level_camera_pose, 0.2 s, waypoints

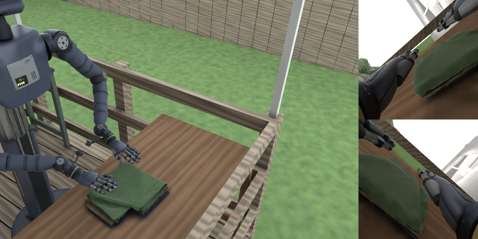R -333 1154 1022, 44 89 -16, 83 -46 -30, 30, tips 56 104 75, 26 144 97, 4 153 102, -18 145 97, -40 122 86. L -251 1157 1197, 38 87 -32, -65 50 57, 30, tips 56 -104 74, 27 -143 97, 4 -153 102, -18 -145 98, -40 -124 84. Base. Camera 1224, 1 59 81, 100 -2 0
R417788505544589484583454470030t500500500i500500500m500500500r500500500l500500500 L437789549538587468435550557030t500500500i500500500m500500500r500500500l500500500 B500500500

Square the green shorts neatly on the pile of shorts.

R422790503539591486586459471030t499500500l501500500 L441791547535589470433546558029m500499500
